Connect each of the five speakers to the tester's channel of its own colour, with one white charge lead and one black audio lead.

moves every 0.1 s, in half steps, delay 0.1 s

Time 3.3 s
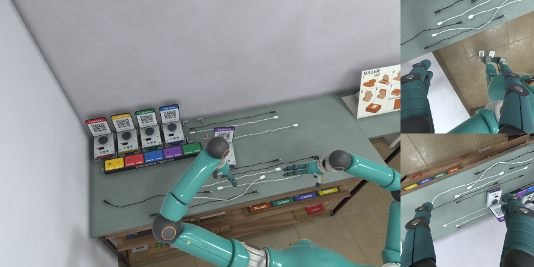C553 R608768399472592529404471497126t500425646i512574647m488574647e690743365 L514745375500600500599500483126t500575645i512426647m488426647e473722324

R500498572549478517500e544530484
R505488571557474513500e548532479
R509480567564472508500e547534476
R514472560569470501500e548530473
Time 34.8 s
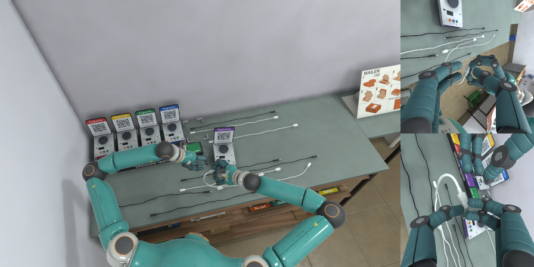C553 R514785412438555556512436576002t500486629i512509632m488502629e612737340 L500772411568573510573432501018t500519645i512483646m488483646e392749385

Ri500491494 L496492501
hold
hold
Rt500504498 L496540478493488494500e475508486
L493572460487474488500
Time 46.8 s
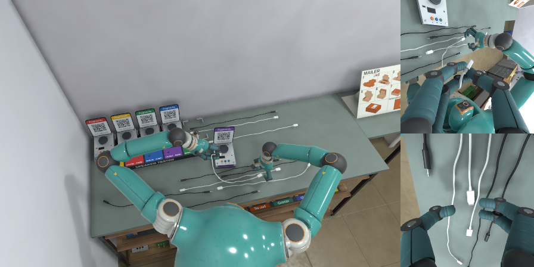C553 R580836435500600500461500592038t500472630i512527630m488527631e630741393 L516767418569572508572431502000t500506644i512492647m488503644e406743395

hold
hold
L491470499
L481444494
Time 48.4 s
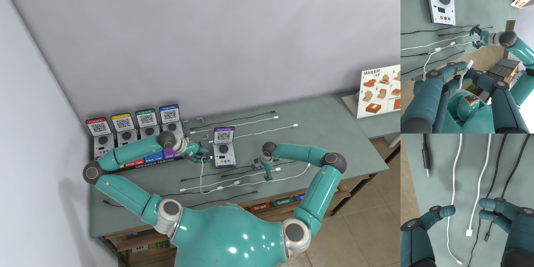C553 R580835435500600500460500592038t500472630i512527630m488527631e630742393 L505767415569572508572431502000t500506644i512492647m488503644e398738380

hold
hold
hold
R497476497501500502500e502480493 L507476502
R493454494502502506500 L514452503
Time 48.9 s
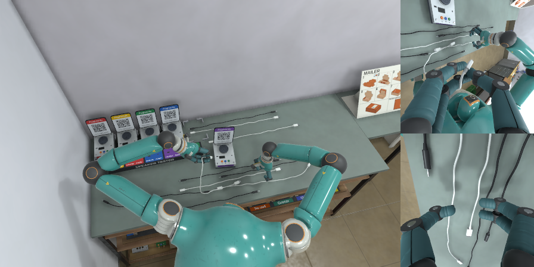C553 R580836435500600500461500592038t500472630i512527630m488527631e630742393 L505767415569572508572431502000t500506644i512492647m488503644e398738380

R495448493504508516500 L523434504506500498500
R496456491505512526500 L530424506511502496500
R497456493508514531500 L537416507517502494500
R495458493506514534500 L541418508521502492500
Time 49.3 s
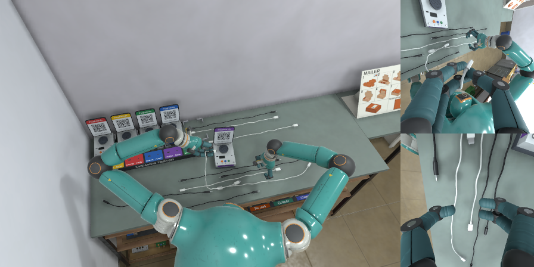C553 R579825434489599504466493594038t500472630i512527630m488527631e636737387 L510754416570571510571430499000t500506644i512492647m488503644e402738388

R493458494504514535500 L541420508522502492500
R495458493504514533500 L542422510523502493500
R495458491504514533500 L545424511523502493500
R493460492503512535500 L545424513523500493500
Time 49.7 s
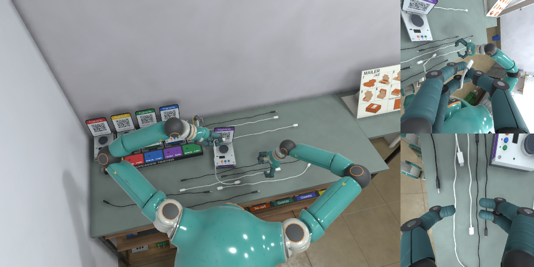C553 R577815432465593511479481596038t500472630i512527630m488527631e647737376 L519736418574564520567427486000t500506644i512492647m488503644e411734397

R493458494501512536500 L542422516523500493500
R493458494500512534500e525504459 L541422517523500493500e544464520
R492458495500512534500 L536420516525500493500
R489460493501512536500 L532418516526500495500
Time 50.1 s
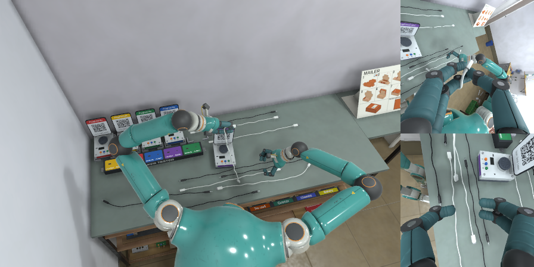C553 R576806431444581516494476597038t500472630i512527630m488527631e654739366 L528719422577556530564428473000t500506644i512492647m488503644e421727404

R491460493501510536500 L530418518524500495500
R492460495498510535500 L529418519524498495500
R488460496496508536500e515528473 L523416521524498495500
R488460496499508537500e516536475 L519414521525498497500
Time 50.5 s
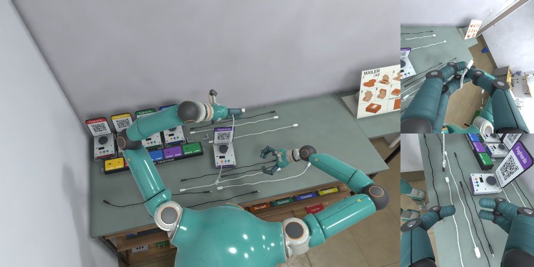C553 R574796430426564522509477597038t500472630i512527630m488527631e658742358 L535700426579547540561432460000t500506644i512492647m488503644e431719407

R488460496499508537500e517540472 L514416520525498497500
R485460495496506536500e516556479 L511416519525496497500
R484460497494506536500e511564485 L507412519525496497500
R484462497495506538500e511568483 L503414520525496497500
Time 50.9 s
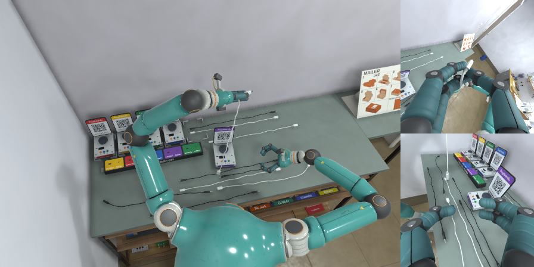C553 R570787429413542526520482596038t500472630i512527630m488527631e662751353 L539681430579537549561439449000t500506644i512492647m488503644e440712406

R482460498497504537500e505568490 L501412519525496497500
R478464500496504536500e500572496 L500418522523496498500
R477462502497504537500e496574500 L496412518523496498500
R473470502496502536500e489576506 L493418522521494499500
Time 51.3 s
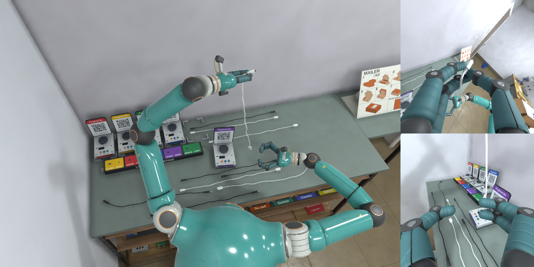C553 R566778429406518528527492596038t500472630i512527630m488527631e663766351 L539661435578527557561449440000t500506644i512492647m488503644e447704403

R470476505497500525500e487562516 L493432515513496500500
R468482506499500513500e484540521 L495450508
R478492504e490522514 L496476508
L498490501502500499500
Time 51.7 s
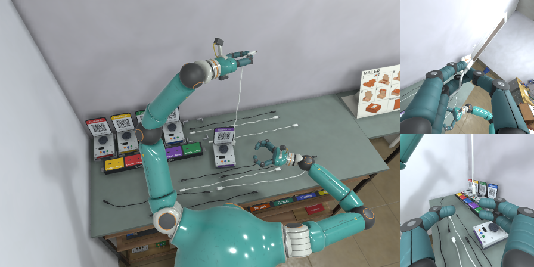C553 R560772430404501528528500596038t500472630i512527630m488527631e660779353 L538647439577521561563454437000t500506644i512492647m488503644e454698400

hold
R500500500
hold
hold
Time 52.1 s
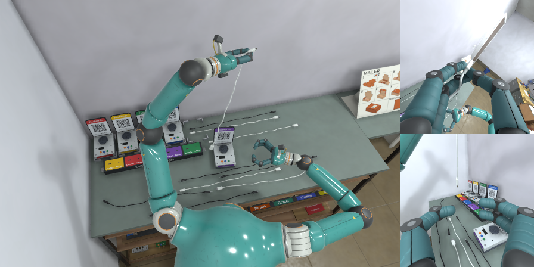C553 R559772430404500528528500596038t500472630i512527630m488527631e660779354 L537646439577521561563455437000t500506644i512492647m488503644e454697399

hold
hold
hold
hold
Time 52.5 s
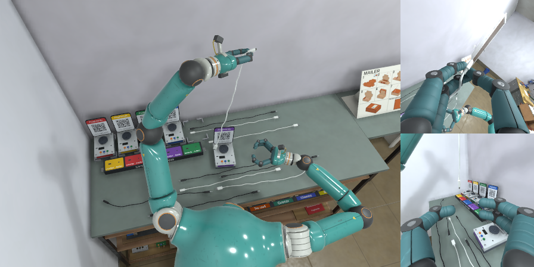C553 R559772430404500528528500596038t500472630i512527630m488527631e660779354 L537646439577521561563454437000t500506644i512492647m488503644e454697399

hold
hold
hold
hold
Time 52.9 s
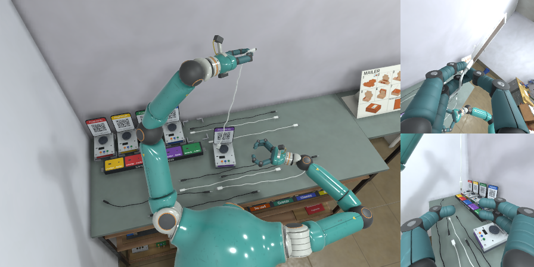C553 R559772430404500528528500596038t500472630i512527630m488527631e660779354 L537646439577521561563454437000t500506644i512492647m488503644e454697399

hold
hold
hold
hold
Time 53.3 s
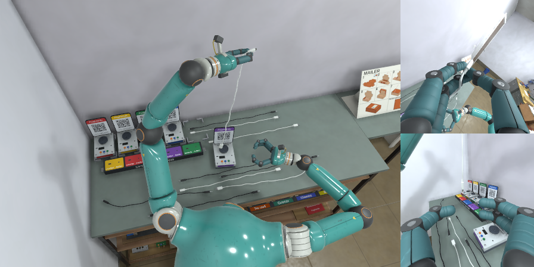C553 R559772430404500528528500596038t500472630i512527630m488527631e660779354 L537646439577521561562454437000t500506644i512492647m488503644e454697399

hold
hold
hold
hold
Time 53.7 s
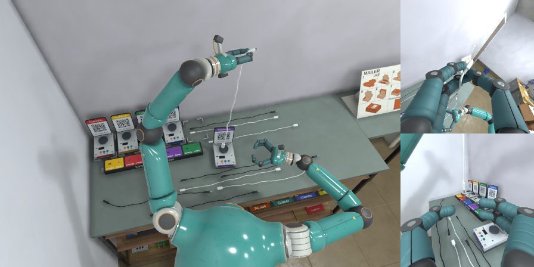C553 R559772430404500528528500596038t500472630i512527630m488527631e660779354 L537646439577521561562454437000t500506644i512492647m488503644e454697399

hold
hold
hold
hold
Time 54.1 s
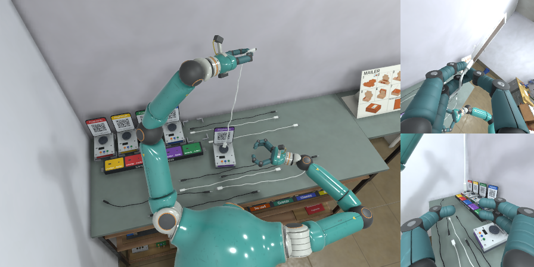C553 R559772430404500528528500596038t500472630i512527630m488527631e660779354 L537646439577521561562454437000t500506644i512492647m488503644e454697399

hold
hold
hold
hold
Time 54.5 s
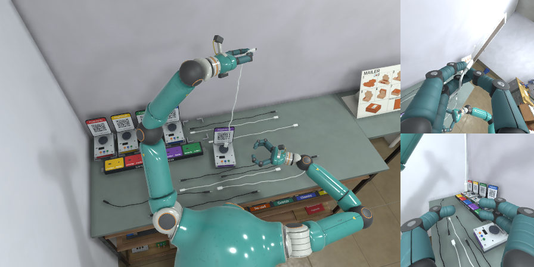C553 R559772430404500528528500596038t500472630i512527630m488527631e660779354 L537646439577521561562454437000t500506644i512492647m488503644e454697399

hold
hold
hold
hold
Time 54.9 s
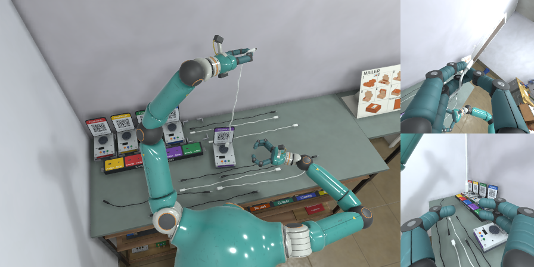C553 R559772430404500528528500596038t500472630i512527630m488527631e660779354 L537646439577521561562454437000t500506644i512492647m488503644e454697399

hold
hold
hold
hold
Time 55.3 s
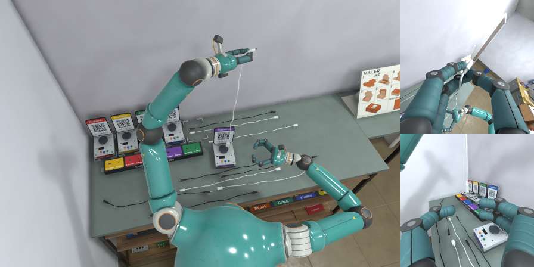C553 R559772430404500528528500596038t500472630i512527630m488527631e660779354 L537646439577521561562454437000t500506644i512492647m488503644e454697399

hold
hold
hold
hold
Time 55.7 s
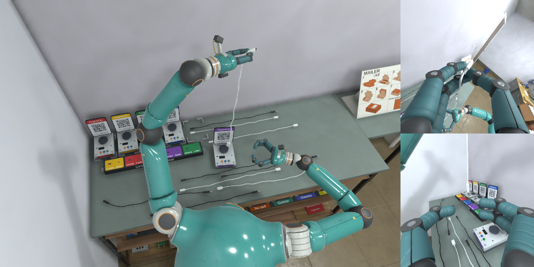C553 R559772430404500528528500596038t500472630i512527630m488527631e660779354 L537646439577521561562454437000t500506644i512492647m488503644e454697399

hold
hold
hold
hold
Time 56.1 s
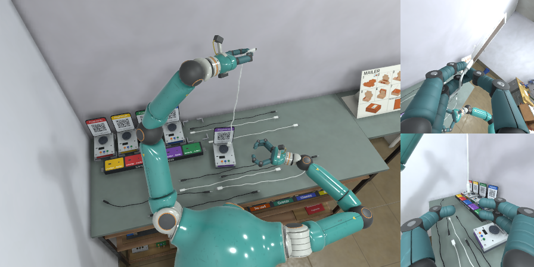C553 R559772430404500528528500596038t500472630i512527630m488527631e660779354 L537646439577521561562454437000t500506644i512492647m488503644e454697399

hold
hold
hold
hold
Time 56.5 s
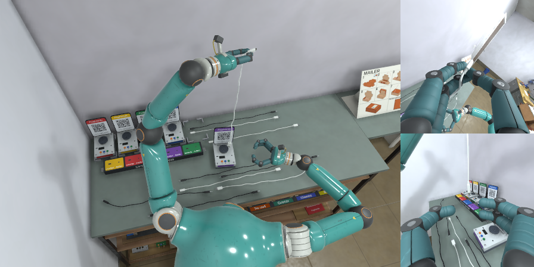C553 R559772430404500528528500596038t500472630i512527630m488527631e660779354 L537646439577521561562454437000t500506644i512492647m488503644e454697399

hold
hold
L500498500502484499500
L498498501506468498500
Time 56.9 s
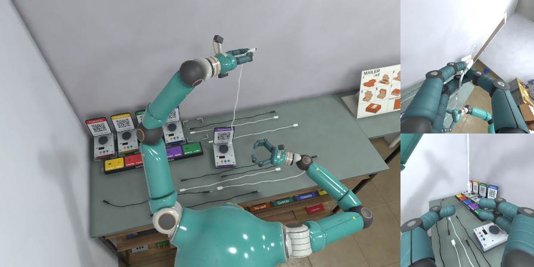C553 R559772430404500528528500596038t500472630i512527630m488527631e660779354 L537646439577521561562454437000t500506644i512492647m488503644e454697399

L497498499506464500500
L497500499506464500500
L498500501506464500500
L499500503506462500500
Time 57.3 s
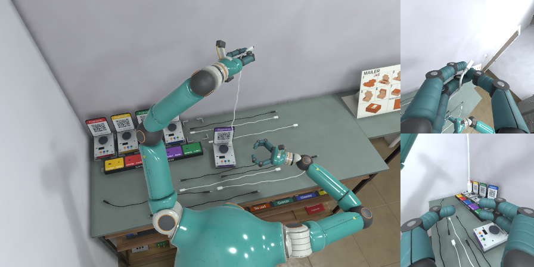C553 R559771430404500528528500596038t500472630i512527630m488527631e660779354 L537645440559517579576456452000t500506644i512492647m488503644e456693395

L501500502506462498500
L500500500506464498500e541488489
L500500500504464500500
L500502504504464500500
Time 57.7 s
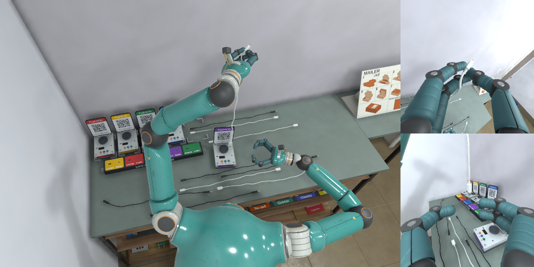C553 R559772430404500528528500596038t500472630i512527630m488527631e660780354 L536646441532513594587457476000t500506644i512492647m488503644e465689391

L500498500506464500500
L499500503506462498500
L499500503506462498500
L500502504506464500500
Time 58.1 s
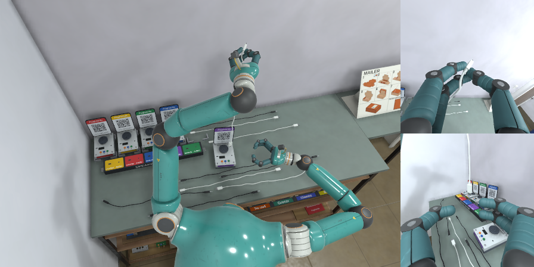C553 R559771430404500528528500596038t500472630i512527630m488527631e660779354 L535645441504509600590457500000t500506644i512492647m488503644e476686386

L500502504506464500500
L500500504506464500500
L501500504506464500500
L501502504506464500500
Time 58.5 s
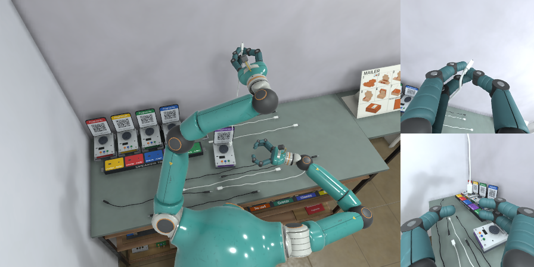C553 R559772430404500528528500596038t500472630i512527630m488527631e660779354 L534645443480505598588456520000t500506644i512492647m488503644e485685382

L500502504506464500500
L498500505504464500500
L500500504504468499500
L501500504504474499500
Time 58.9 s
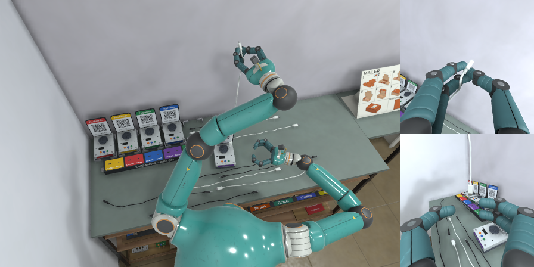C553 R559772430404500528528500596038t500472630i512527630m488527631e660779354 L533646444454502589579455542000t500506644i512492647m488503644e502689377

L499500503504480500500
L497500499
hold
hold
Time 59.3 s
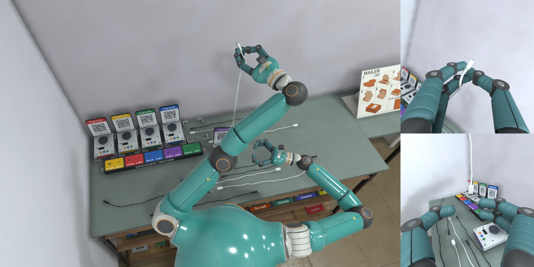C553 R559772430404500528528500596038t500472630i512527630m488527631e660779354 L533646444442500581572454552000t500506644i512492647m488503644e518697372

hold
hold
hold
hold
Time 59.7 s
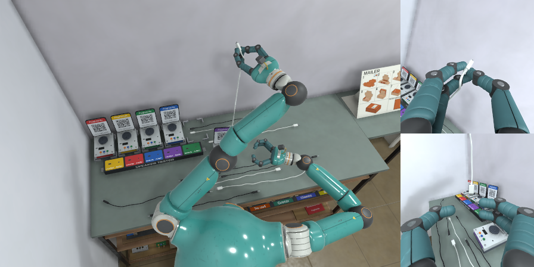C553 R559772430404500528528500596038t500472630i512527630m488527631e660779354 L533646444442500581572454552000t500506644i512492647m488503644e518697372

R460502519499498503500e477526536
R422504538498496505500e451552574 Le506502498
R408504545496496506500e437558583
R417506542496496506500e440540574
